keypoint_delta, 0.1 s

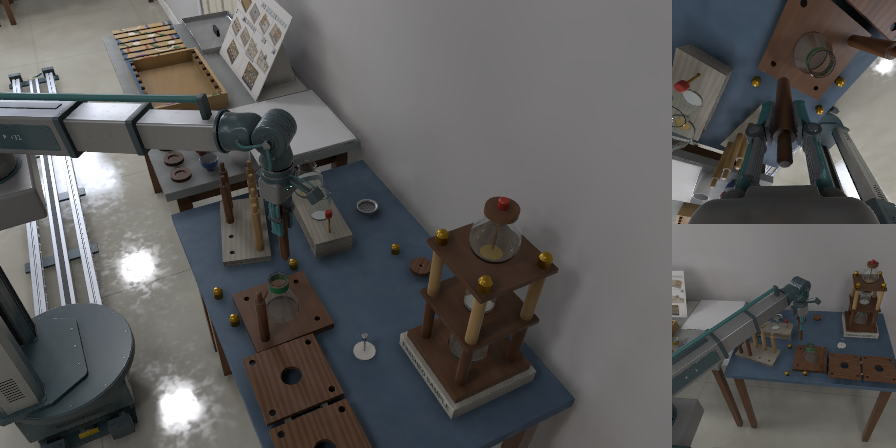R -119 795 890, -1 100 0, -54 0 -84, 21. Camera 1011, 0 67 75, 100 1 0

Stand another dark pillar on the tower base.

R542520453496500493505500506
